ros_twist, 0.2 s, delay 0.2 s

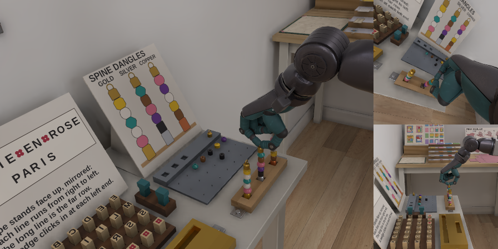R 616 252 891, -8 1 -100, 98 20 -7, 0, tips 18 40 103, 20 52 102, 7 33 73, -8 29 66, -17 31 58. Base. Camera 186 635 1300, 76 -39 -51, -51 -85 -11

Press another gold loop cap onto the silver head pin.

twist: {linear: {x: -0.002, y: 0.001, z: -0.014}, angular: {x: 0.00, y: 0.00, z: 0.00}}
gripper: {position: 0.000}
thumb: {thumb_x: 0.000, thumb_y: 0.000, thumb_z: 0.000}
index: {index_x: 0.000, index_y: 0.000, index_z: 0.000}
middle: {middle_x: 0.000, middle_y: 0.000, middle_z: 0.000}
ring: {ring_x: 0.000, ring_y: 0.000, ring_z: 0.000}
little: {little_x: 0.000, little_y: 0.000, little_z: 0.000}
cmd_vel: {linear: {x: 0.000, y: 0.000}, angular: {z: 0.00}}
